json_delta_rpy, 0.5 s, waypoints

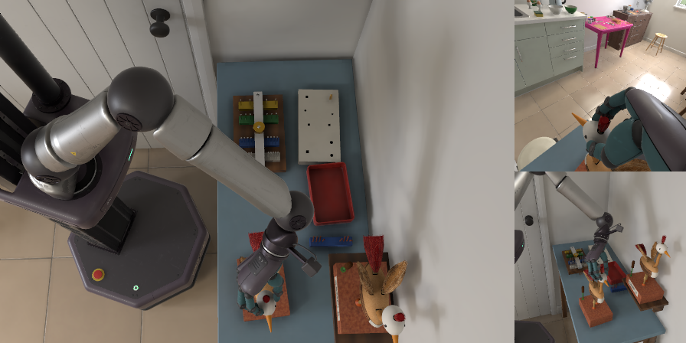R 564 -131 1099, 33 -34 -88, -67 -74 4, 28, tips 15 24 124, 24 66 126, 6 68 125, -10 43 56, -22 42 51. Base. Camera 569 -197 2178, -10 29 -95, 95 32 0

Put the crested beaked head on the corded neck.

{"arm": {"position": {"x": -1.0, "y": 0.2, "z": 0.3}, "rotation": {"roll": 0.1, "pitch": 0.1, "yaw": 0.0}, "grip": 0.56, "thumb": {"thumb_x": -0.5, "thumb_y": -15.0, "thumb_z": -0.7}, "index": {"index_x": -0.7, "index_y": 16.8, "index_z": -0.7}, "middle": {"middle_x": -0.1, "middle_y": 15.9, "middle_z": -0.6}, "ring": {"ring_x": 0.0, "ring_y": -2.0, "ring_z": 2.5}, "little": {"little_x": 0.5, "little_y": -1.5, "little_z": 3.0}}}
